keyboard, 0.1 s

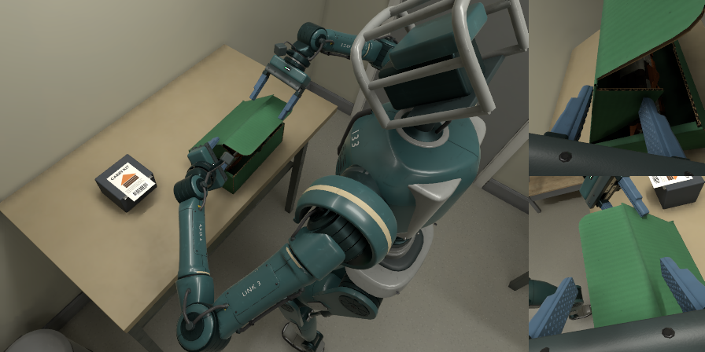R 46 729 736, -51 66 -55, -76 -6 65, 90. L -82 821 648, 24 40 89, 45 76 -46, 51. Base. Camera 973, 4 82 57, 100 -5 0

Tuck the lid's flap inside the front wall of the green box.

R> a5 f2 s22 k1 e3 l1 L> x1
